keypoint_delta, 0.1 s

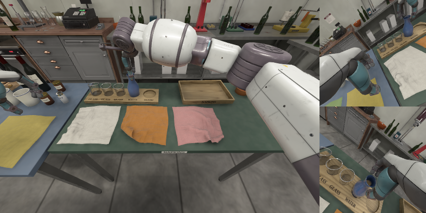R -164 342 600, 0 100 0, -16 0 99, 61, tips 22 17 153, 34 98 155, 9 99 154. L -529 313 331, 0 100 0, -1 0 -100, 72, tips 22 -12 153, 34 -104 155, 9 -104 155. Base. Head 0 46. Camera 1333, 0 72 70, 100 0 0

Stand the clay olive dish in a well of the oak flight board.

R544487504500499478500501517t500489500i500511500m500511500 L501500500499499504499499495t500500500i500499500 B500500500
